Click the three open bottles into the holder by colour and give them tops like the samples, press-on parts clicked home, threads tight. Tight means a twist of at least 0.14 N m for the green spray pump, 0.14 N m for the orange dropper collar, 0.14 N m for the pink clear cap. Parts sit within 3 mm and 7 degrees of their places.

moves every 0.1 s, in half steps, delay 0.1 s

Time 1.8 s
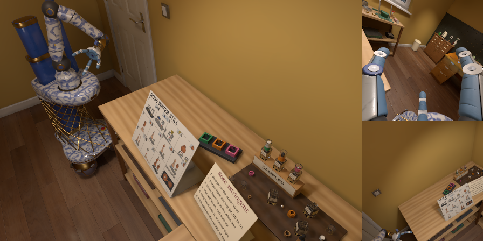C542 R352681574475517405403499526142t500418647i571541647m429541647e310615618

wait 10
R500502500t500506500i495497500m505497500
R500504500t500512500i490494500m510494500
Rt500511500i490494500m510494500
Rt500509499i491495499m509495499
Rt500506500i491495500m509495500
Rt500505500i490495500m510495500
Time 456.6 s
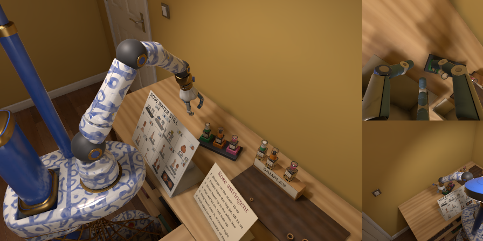C542 R509701490519597517566500425040t500471646i523514646m476514646e459590425

R561514435492532514500t500509497i489493496m511494496
R555520445480530524500t500495502i508504503m493504503e554544499
R539526465478524528500i507504502
R524526482482516526500
R508518492490508516500
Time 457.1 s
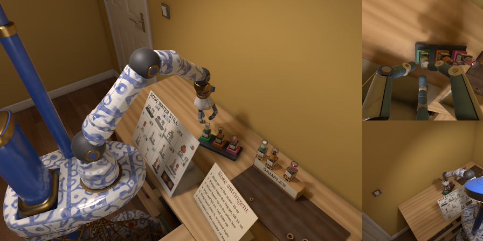C542 R521705476505600503545501411035t500473646i522512646m479512646e471600425

R502506496496502506500m498501501
hold
hold
R500500502
hold
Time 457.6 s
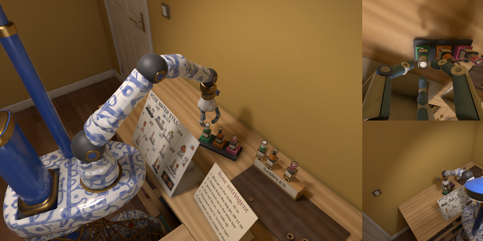C542 R522707475500600500543500410039t500472646i524514646m476514647e472602426

hold
hold
R502516502m501499499
R504532504t500508498i491495497m511494496
R504538502t500502500i499499500m502499500
R504532500t500506499i493496498m507496498
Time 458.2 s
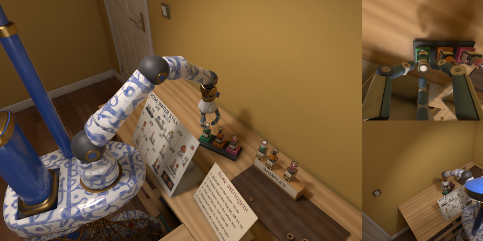C542 R522712476500600500543500410029t500477645i520511645m482511645e474605427

R500520500t500514494i483490491m517490491
Rt500499501i501501501m497502501
Rt500495502i505503503m494504503
Rt500494503i506504504m493505504
Rt500497501i504502502m496502502
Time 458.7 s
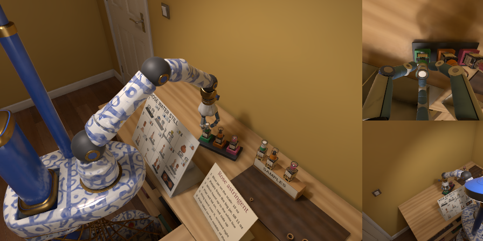C542 R523715476500600500543500410032t500476647i521512647m479512647e474606428

Ri501501500m499500500
hold
Rt500506500i495497500m506497500
Rm505497500
Rt500506500m505497500
Rt500506499i495497499m506497499
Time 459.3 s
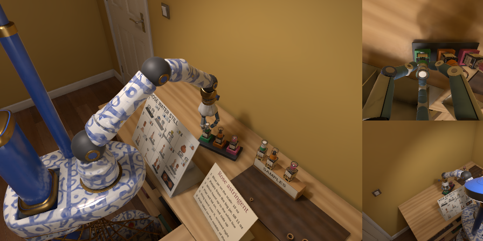C542 R522715476500600500543500410025t500480647i518510647m482510647e474606428

Rt500501499i495497499m501499499
Rt500502499i497498499m503498499
Rt500505498i493496497m507495497
Rt500508497i492495496m510494495
hold
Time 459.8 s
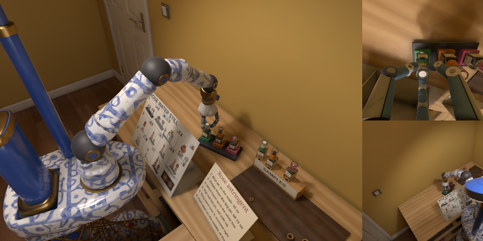C542 R523715476500600500543500410022t500481647i516509647m483509647e474606428

hold
R500498498
R500494498m508495496
R500492500
R498490500
R498488500
